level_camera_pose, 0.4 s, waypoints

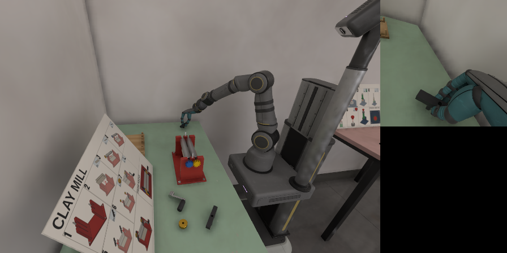R -10 508 955, -21 95 -25, -77 0 64, 9, tips 12 27 105, 18 48 106, 4 50 105. Base. Camera 536, 2 48 88, 100 -5 0
R498627489479595475423500564009t500500500i500500500m500500500 B500500500

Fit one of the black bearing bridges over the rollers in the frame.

R499606458475595483445501584000t502517494i499488495m500494497
